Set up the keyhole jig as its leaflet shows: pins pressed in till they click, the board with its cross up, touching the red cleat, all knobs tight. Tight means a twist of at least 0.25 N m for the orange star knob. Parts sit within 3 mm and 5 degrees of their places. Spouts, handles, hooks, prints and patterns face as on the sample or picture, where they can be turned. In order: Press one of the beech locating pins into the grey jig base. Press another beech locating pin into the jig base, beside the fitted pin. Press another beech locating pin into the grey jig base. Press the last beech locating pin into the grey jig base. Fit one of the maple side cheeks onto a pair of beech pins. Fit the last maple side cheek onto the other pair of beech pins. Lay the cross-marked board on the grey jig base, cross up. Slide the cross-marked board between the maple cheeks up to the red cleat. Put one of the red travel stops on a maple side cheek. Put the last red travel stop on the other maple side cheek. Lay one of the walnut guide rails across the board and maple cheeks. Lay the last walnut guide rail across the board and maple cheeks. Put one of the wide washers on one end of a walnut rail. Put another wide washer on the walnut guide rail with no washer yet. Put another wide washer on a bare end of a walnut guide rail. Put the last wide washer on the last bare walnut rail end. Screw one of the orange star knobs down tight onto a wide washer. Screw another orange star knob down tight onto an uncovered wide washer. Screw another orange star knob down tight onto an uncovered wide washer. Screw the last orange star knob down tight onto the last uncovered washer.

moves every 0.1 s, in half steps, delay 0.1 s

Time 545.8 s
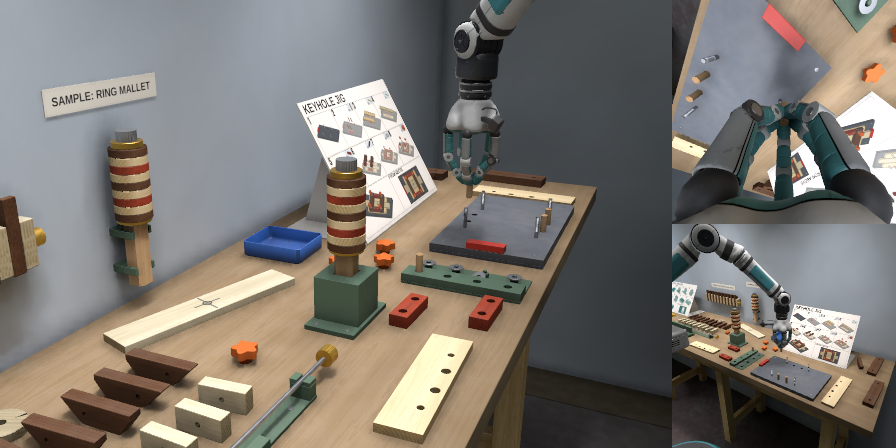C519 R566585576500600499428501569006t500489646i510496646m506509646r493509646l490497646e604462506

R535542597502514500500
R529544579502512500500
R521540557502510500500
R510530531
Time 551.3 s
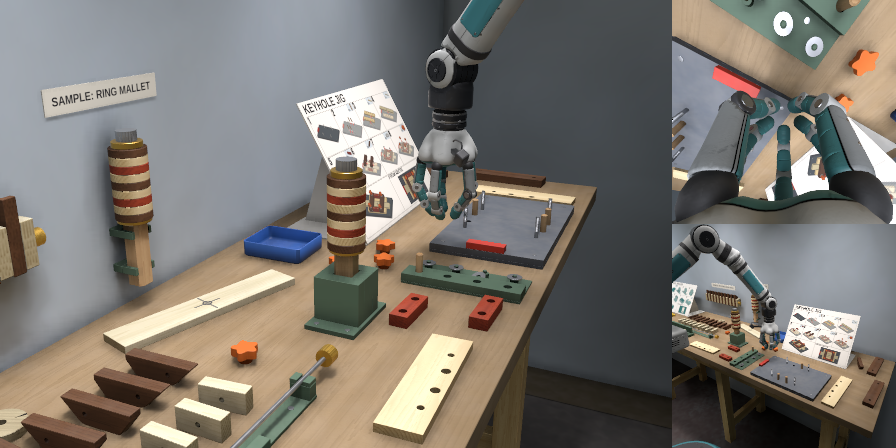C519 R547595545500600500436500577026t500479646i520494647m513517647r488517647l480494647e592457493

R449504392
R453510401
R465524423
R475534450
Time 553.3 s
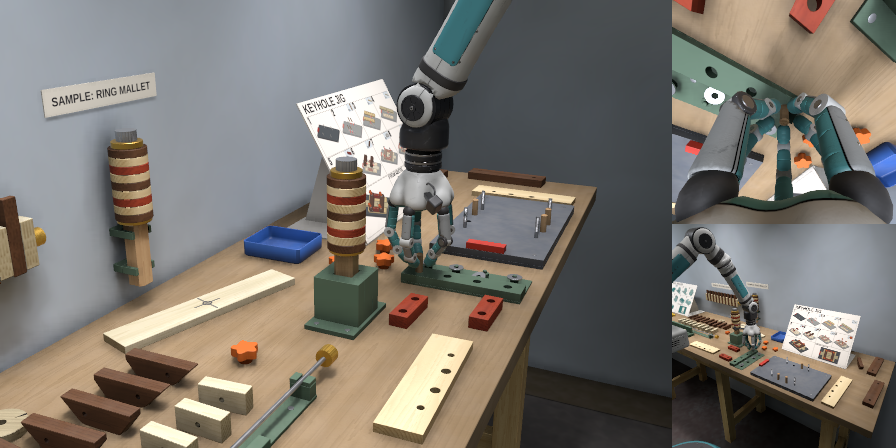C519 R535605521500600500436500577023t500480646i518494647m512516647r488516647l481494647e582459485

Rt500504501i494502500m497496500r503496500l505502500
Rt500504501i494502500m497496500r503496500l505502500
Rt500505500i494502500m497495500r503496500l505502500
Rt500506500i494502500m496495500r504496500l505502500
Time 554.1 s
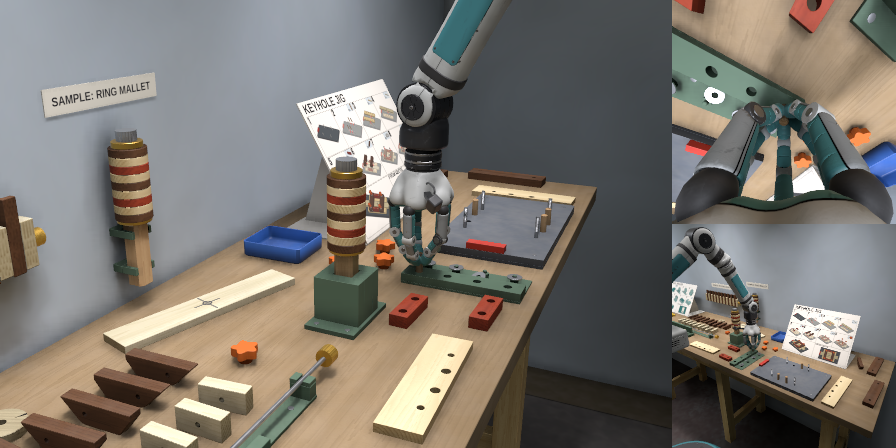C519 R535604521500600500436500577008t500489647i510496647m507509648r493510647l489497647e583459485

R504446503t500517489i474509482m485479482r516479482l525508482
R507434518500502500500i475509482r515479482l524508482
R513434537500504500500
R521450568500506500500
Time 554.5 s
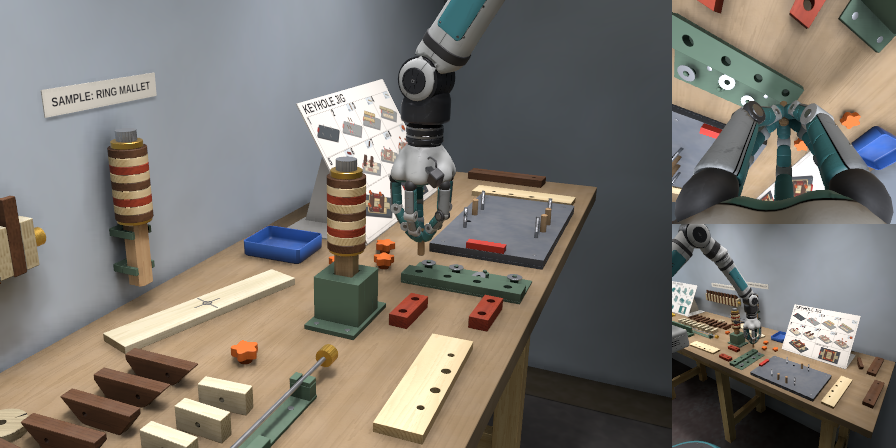C519 R536592525500600500437500578006t500489647i510497647m506509647r493509647l489497647e588452482

R528470593500508500500
R532488613500510500500
R535496621500510500500
R536500624500510500500
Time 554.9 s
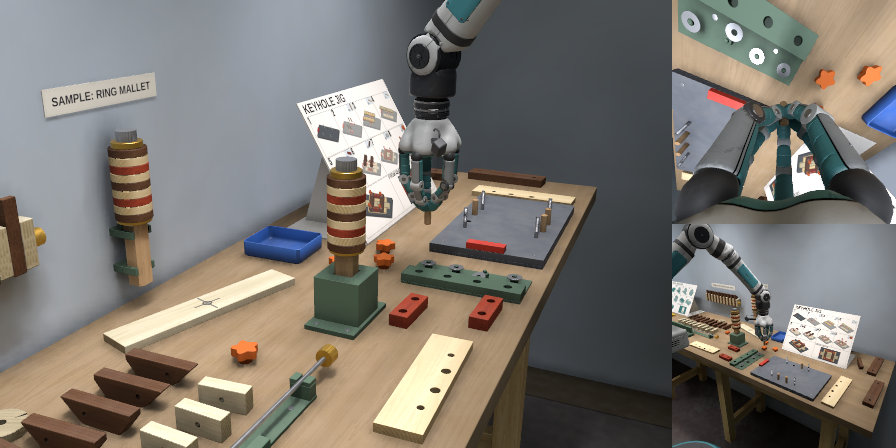C519 R542588548500600499443500582006t500489647i510497647m506509647r493509647l489497647e593456492

R536500622500510500500
R544502615500510500500
R554508607502510500500
R569518592502510500500
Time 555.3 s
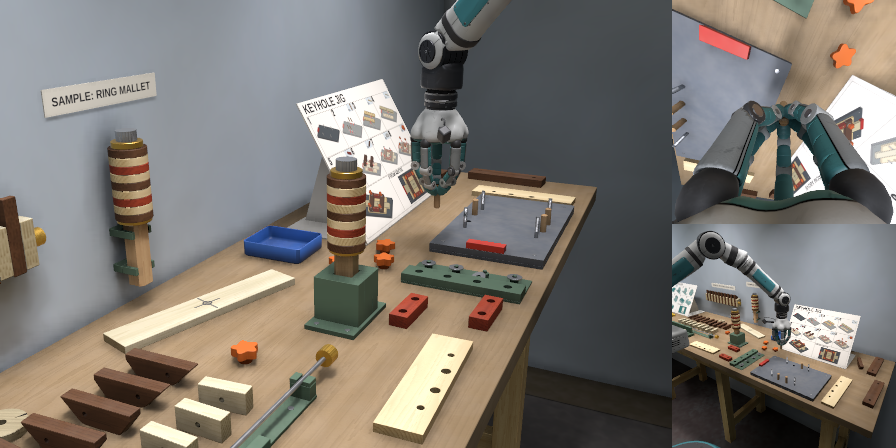C519 R551589573500600499449501586006t500489647i510497647m506509647r493509647l489497647e596466505

R579524575502508498500
R574528556502506498500
R560528539502506500500
R534524521
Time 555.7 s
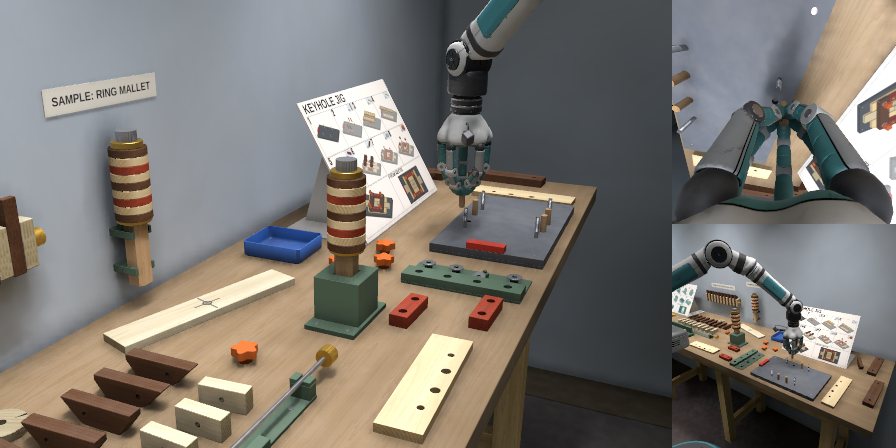C519 R566595586500600499454501589006t500489647i510497647m506509647r493509647l489497647e602472513

R517518508
R504514499
R503514496
R500510498
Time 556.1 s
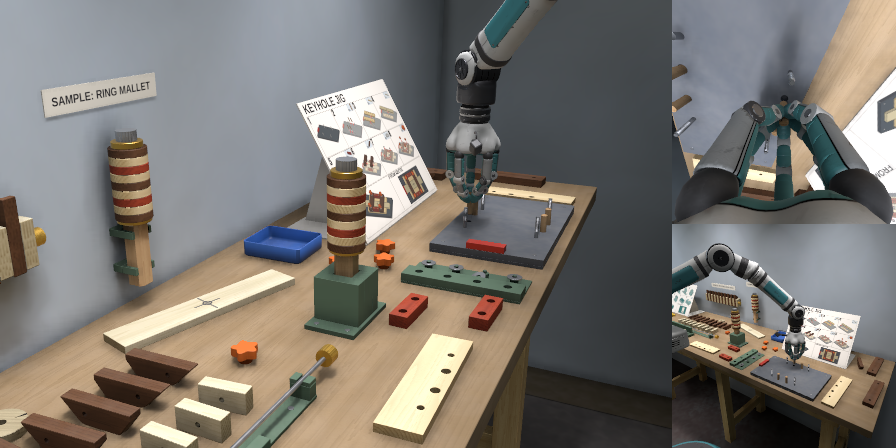C519 R568599587500600499454500589006t500489647i510496647m506509647r493509647l489497647e603475514

R500504498
hold
hold
Rt500516489i476509483m485480482
hold
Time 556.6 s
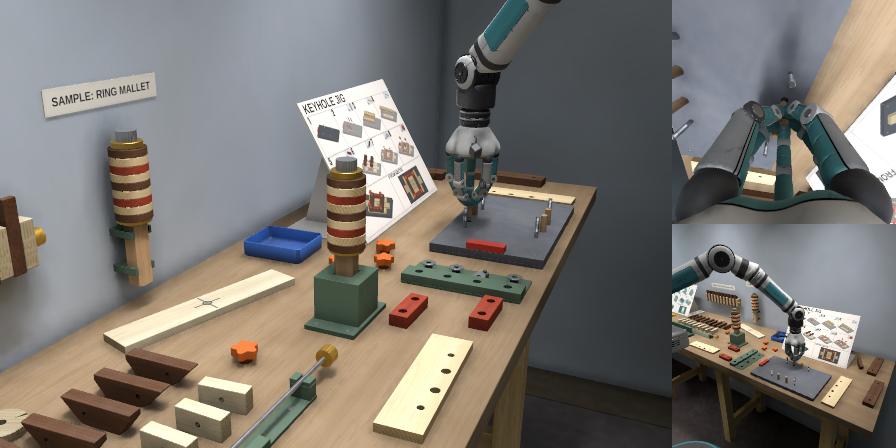C519 R568600587500600500454500589006t500489646i510497647m506509647r493509647l489497647e603475515

hold
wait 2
R501498496
hold
hold
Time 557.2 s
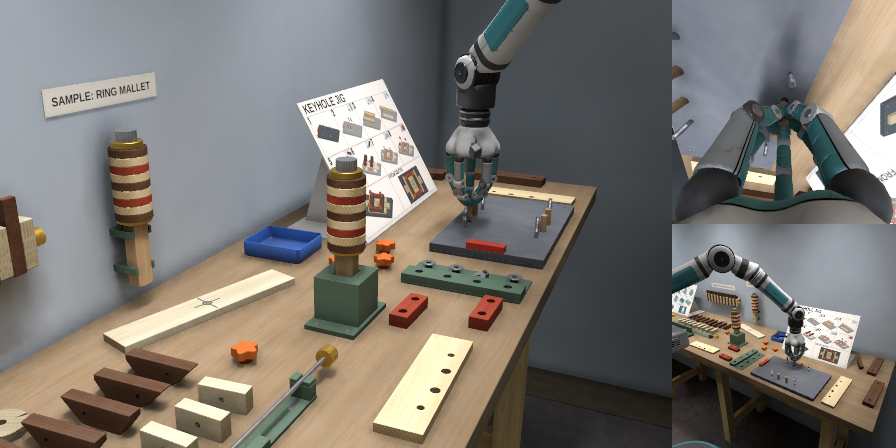C519 R568600587500600500454500589006t500489646i510497647m506509647r493509647l489497647e603475514

hold
R500500498t500523483i467512471m480471470r520472471l533511472
R500506498t500528478i462514463m477467462r523467463l538512464
R500514498i462514462r524467463l538512463
R500518498m477467462
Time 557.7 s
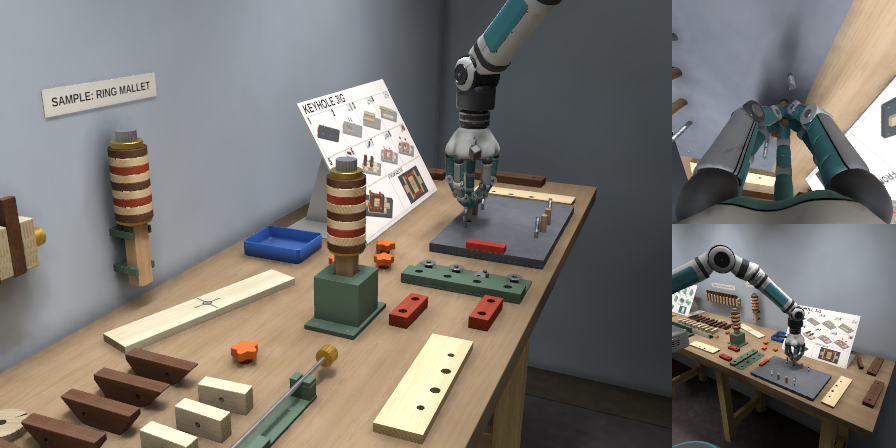C519 R568602587500600500454500589005t500490646i509497647m506508647r493509646l490497646e602476515

R500522498
R500522498
R503524496
R503526496
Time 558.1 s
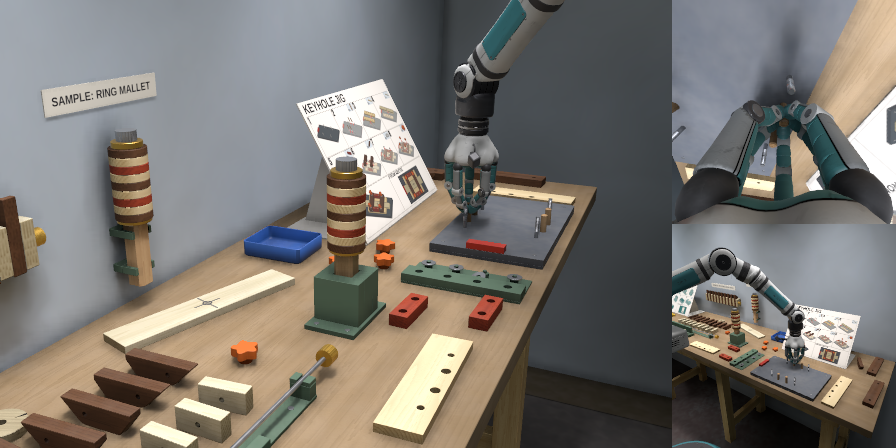C519 R568605587500600500454500589005t500490646i509497647m506508647r493509646l490497646e602478516

R503518496
R503508496t500528478i461513462r524468463
R503502496
R503496496
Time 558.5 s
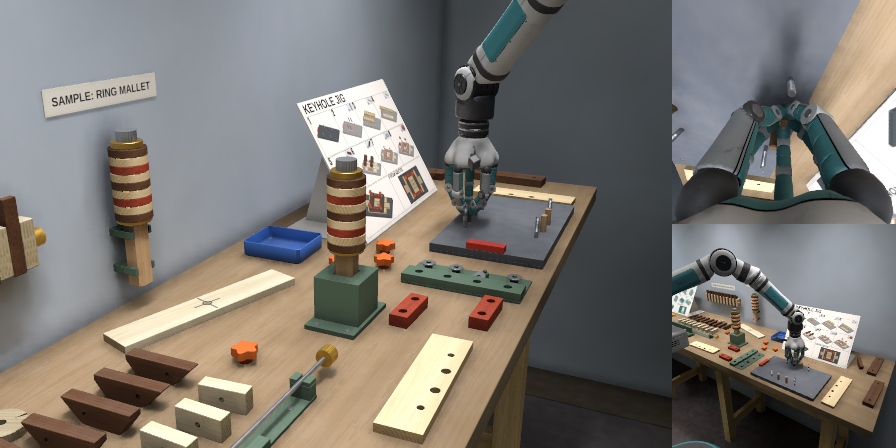C519 R568605587500600500454500589005t500490646i509497647m506508647r493509646l490497646e602478516

hold
hold
R503494496
hold
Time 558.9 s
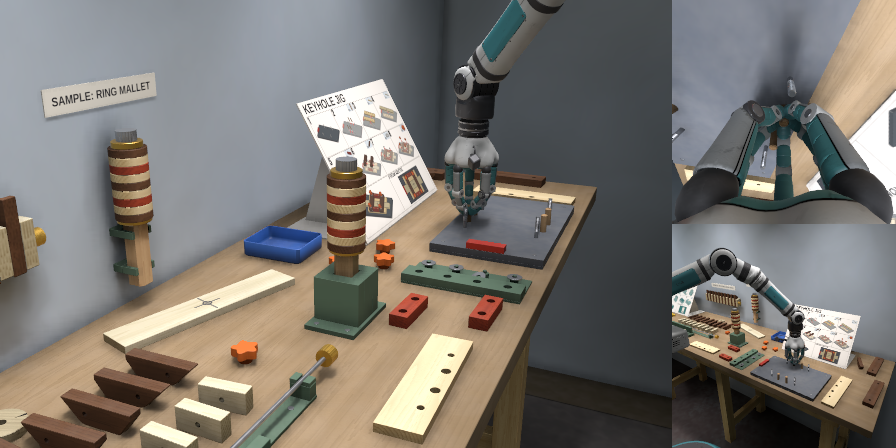C519 R568605587500600500454500589005t500490646i509497647m506508647r493509646l490497646e602478516

hold
Rt500515490i477508484m486481484r514481484l522507485
R502496498t500501500i499500500m500499500r500499500l501500500
Rt500499500i500499500m500501500r499500500l499500500
Ri500500499r500500499
R500500498t500500499i500500499m500500499r500500499l500500499
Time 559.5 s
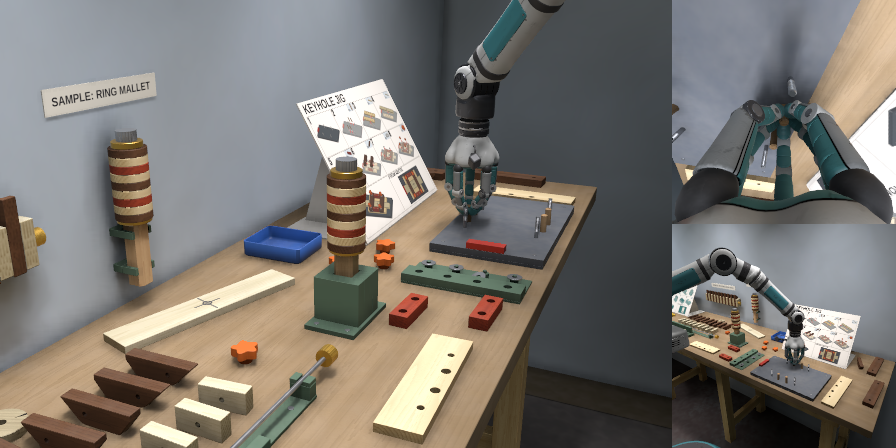C519 R568605587500600500454500589010t500488647i511496648m508510648r492511647l488496647e602478516

R500498498t500500499m500500499r500500499l500500499
R500490498t500496499i504498499m502503499r498503499l496499499
R502480498t500490500i510497499m505508499r495507499l492497499
R507466493t500491500i510497499m505507499l493497500
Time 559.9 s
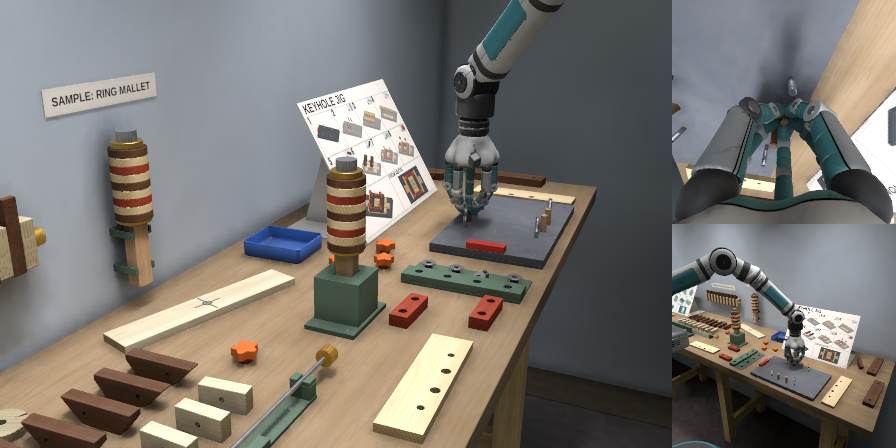C519 R568603587500600500454500589017t500483646i515495646m509513646r490513646l484495646e602477515

R517456489t500496501i506498500m503504500r497504501
R528454483i501499501r500501501
R537460481
R534476482
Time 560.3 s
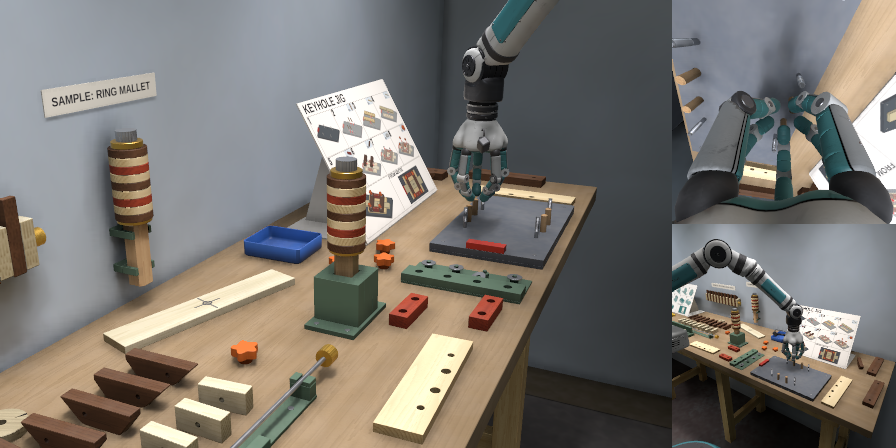C519 R574595584500600500454500589027t500479647i521493647m512517646r488517647l480493646e606468512

R528490485
R516496491
hold
hold
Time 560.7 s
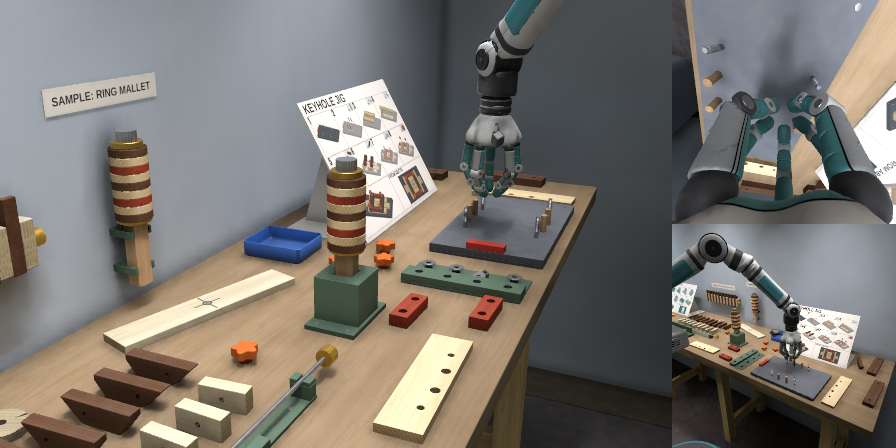C519 R577594583500600500454500589026t500479647i520493647m512517646r488517647l480493646e608466511

hold
B501497500
B505488500
B511474500
R501502504 B517461500
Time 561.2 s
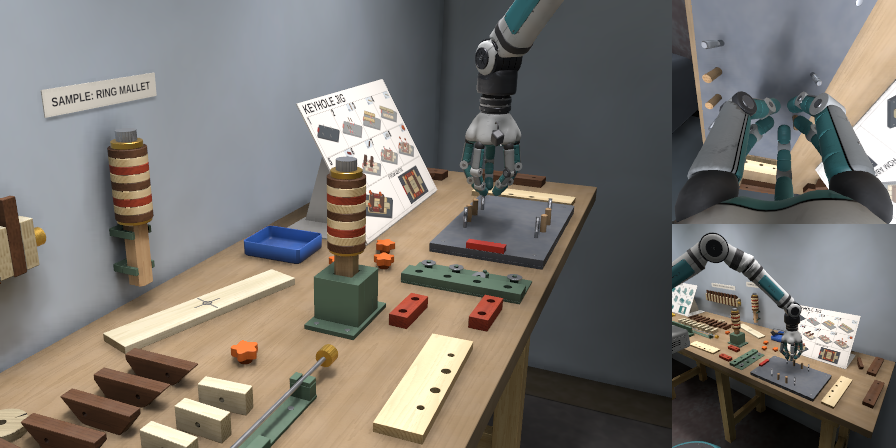C519 R577593587500600500454500589026t500479647i520493647m512517646r488517647l480493646e608466516

B521451500
B524446500
B524444500
B523447500
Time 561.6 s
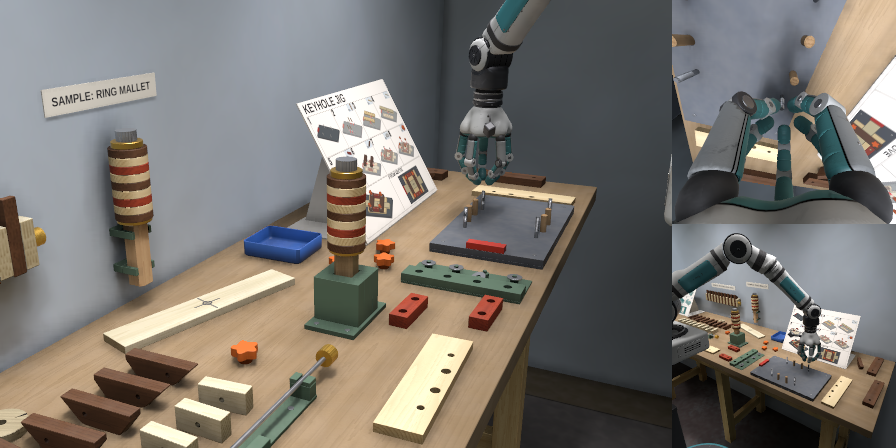C519 R579594613500600500454500589026t500479647i520493647m512517646r488517647l480493646e609466540

B520453500
B516463500
B511475500
B505488500
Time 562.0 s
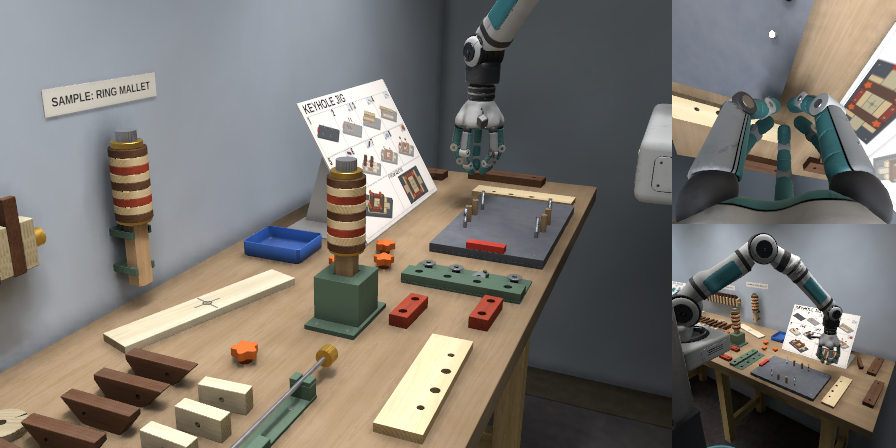C519 R580594631500600499454501589026t500479647i520493647m512517646r488517647l480493646e610465558

hold
hold
hold
hold
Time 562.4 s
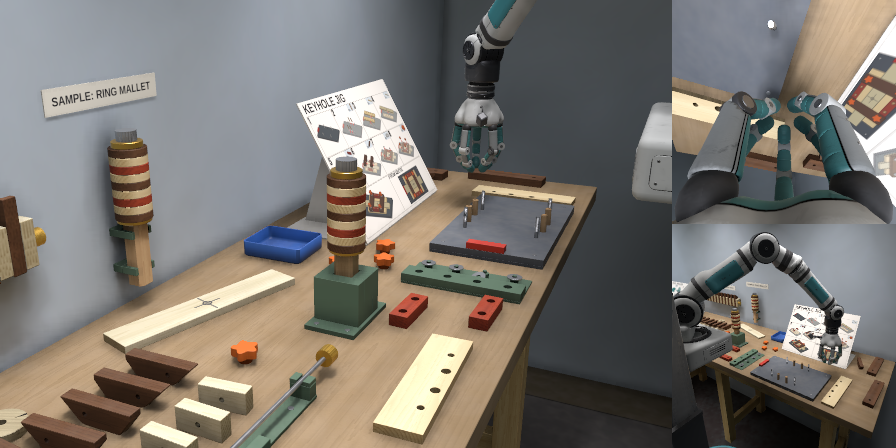C519 R580593631500600500454500589026t500479647i520493647m512517646r488517647l480493646e610465559

hold
hold
hold
hold
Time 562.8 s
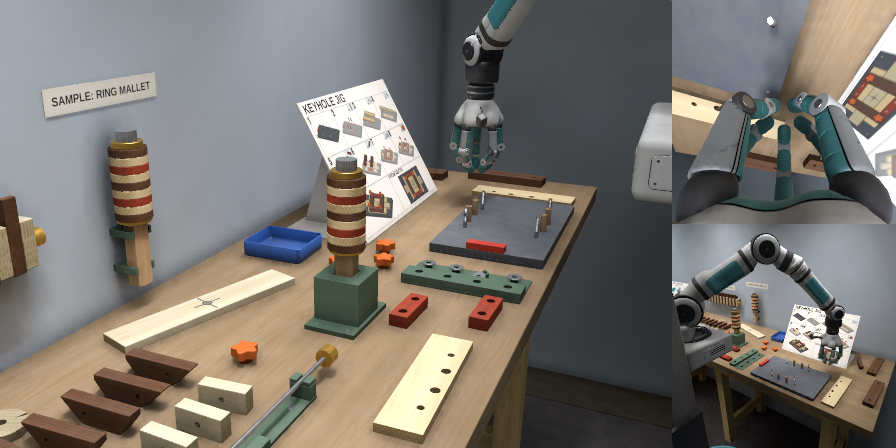C519 R580594631500600500454500589026t500479647i520493647m512517646r488517647l480493646e610466559

Rt500498501i503500501m501501501r499501501l498500501
Rt500484505i516495505m509512505r491513505l480494506
Rt500463506i549484505m523532506r476532506l446483505
Rt500448502i578475489m532543502r469543502l429477493
Rt500451496i574476477m531543495r469542495l434479481
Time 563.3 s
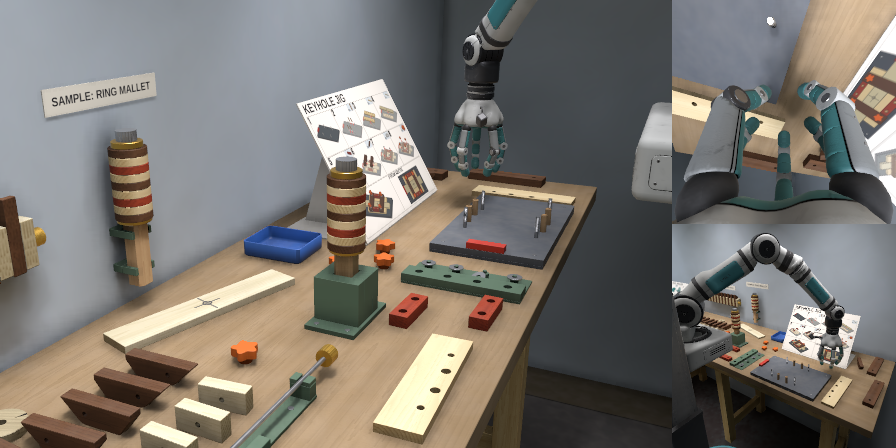C519 R580594631500600500454500589096t500443653i565479653m532545653r468545653l433478653e610466559

Rt500467494r479528493l460487481
Rt500482495m510514495
Ri507498494l488496490
Rr499502499
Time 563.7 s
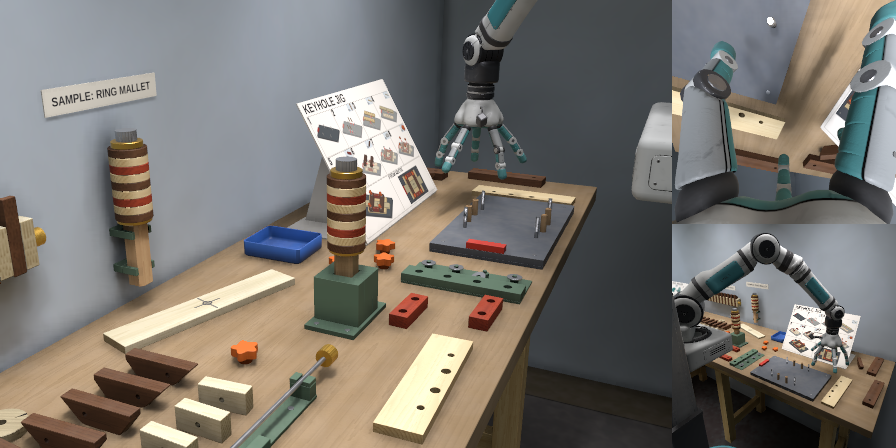C519 R580594631500600500454500589158t500409647i612464630m552572647r447572647l393465634e610466559

R500498492t500509500m499498500r502498500
R496498479500498500500t500513500m496495500r504495500
R490498457500496500500t500512500m495492500r505493500
R482498429500492500500t500509499m494492499r506492499
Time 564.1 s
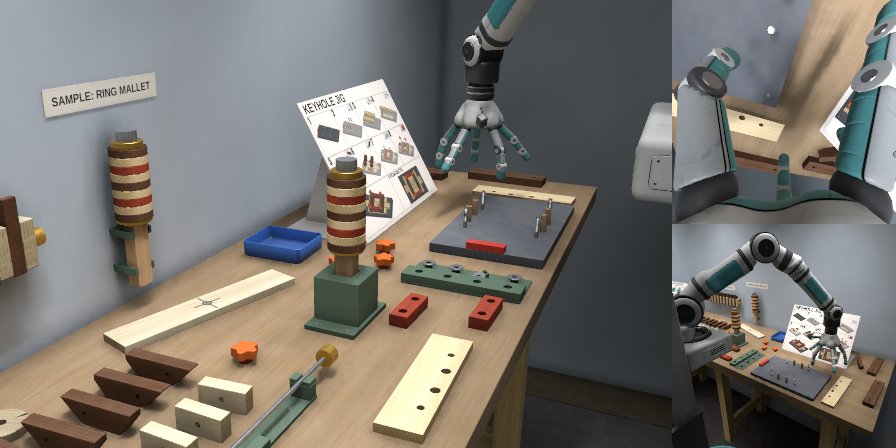C519 R579594629500600499453501588150t500419647i613464629m549568647r450568647l388464629e610465559

R473500403500490500500t500506500m494492500r506492500
R470500386500490500500t500505500m494492500r506492500
R468500377500488500500t500504500m494491500r506492500
R468500375500488500500t500505500m493491500r507491500
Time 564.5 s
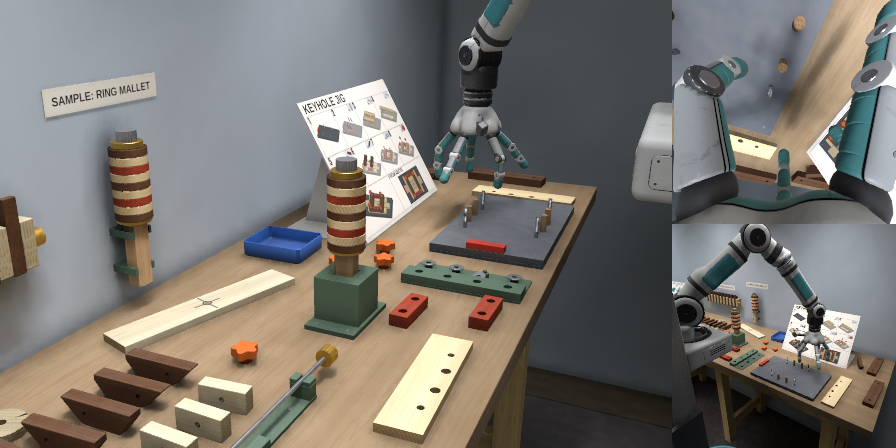C519 R572594604500600500446500584125t500429647i613464629m541556647r459557647l388464629e606454547

R468500377500488500500t500506500m493491500r507491500
R468500377498488502500t500507500m493491500r507491500
R468500377498488502500t500508500m493491500r507491500
R470500378498488500500t500508500m494491500r507491500
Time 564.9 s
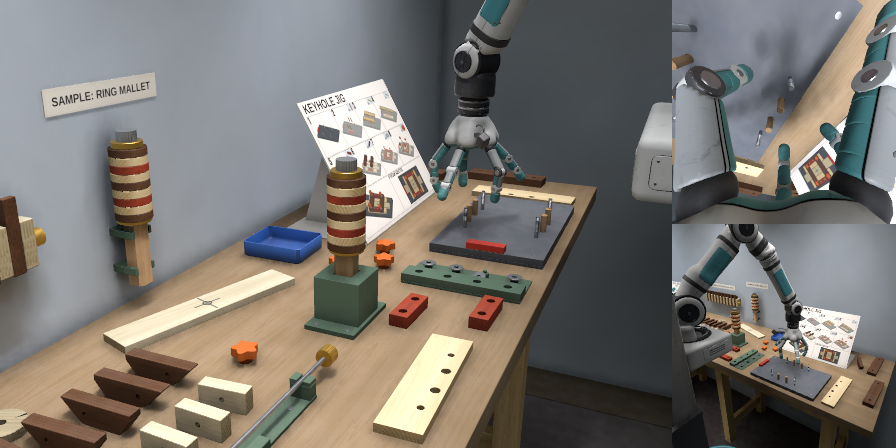C519 R566595581500600500440500580104t500436647i613464629m534547647r466547647l388464629e603449538

R470500378500488500500t500508500m497496500r503496500
R468500377500488500500t500508500m497496500r503496500
R467500379498488502500t500509500r502497500
R467502379498486502500t500505500m499498500
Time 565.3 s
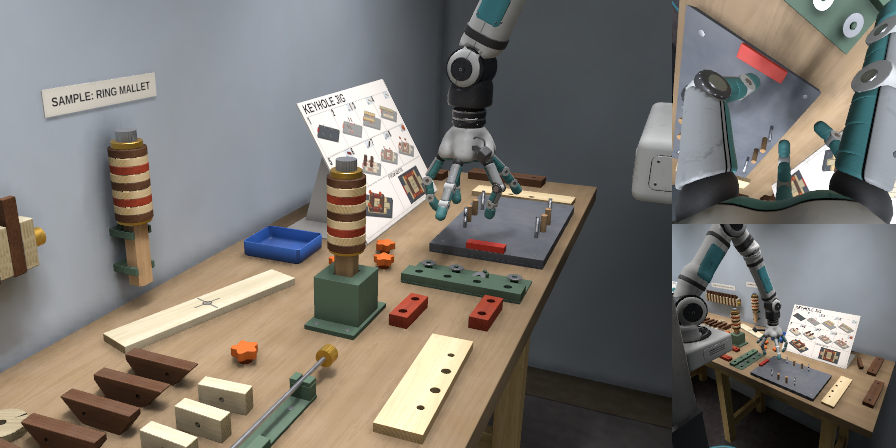C519 R558595551500600501432500573085t500447647i613464629m529540647r471540647l388464629e598443522

R467500379498486502500t500505500
R470500378498488500500t500503499m498497499r502497499l501500501
R469500379498488500500t500502500m500499500r500499500l499500500
R467502379498488502500r499500500
